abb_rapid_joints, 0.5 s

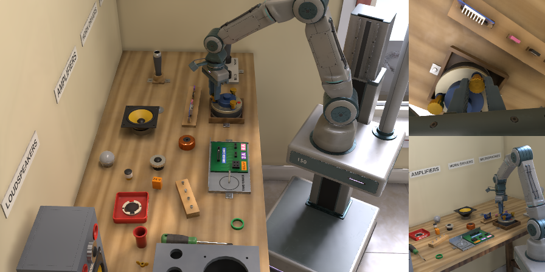R joints 70 17 -9 111 3 51 128, 155 -439 88, 0 -1 -100, -48 -88 1, 23. Torso joints 395. Base. Camera 1470 295 1153, -66 -39 -64, -51 86 0
MoveAbsJ [70.1,17.2,-8.9,111.1,3.1,51.2,128.1], vmax, fine, tool0;
g_MoveTo 23.4;
Set_torso [395.3];
Set_base [0.0,0.0,0.0];

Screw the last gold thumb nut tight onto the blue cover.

MoveAbsJ [73.6,17.0,-4.8,111.3,1.6,51.2,121.7], vmax, fine, tool0;
g_MoveTo 33.4;
Set_base [0.1,0.0,0.0];
